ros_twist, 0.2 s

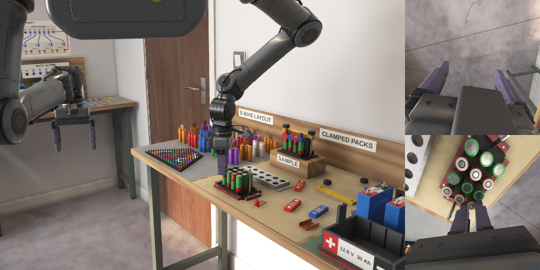R 258 -274 67, 0 0 -100, -93 36 0, 17. L 261 186 184, 0 0 -100, 0 -100 0, 94. Base. Camera -907 2 523, 95 -17 -27, -18 -98 -2

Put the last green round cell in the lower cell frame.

right_twist: {linear: {x: -0.003, y: 0.001, z: -0.004}, angular: {x: 0.00, y: 0.00, z: 0.00}}
right_gripper: {position: 0.027}
left_twist: {linear: {x: 0.000, y: 0.000, z: 0.000}, angular: {x: 0.00, y: 0.00, z: 0.00}}
left_gripper: {position: 0.094}
cmd_vel: {linear: {x: 0.000, y: 0.000}, angular: {z: 0.00}}
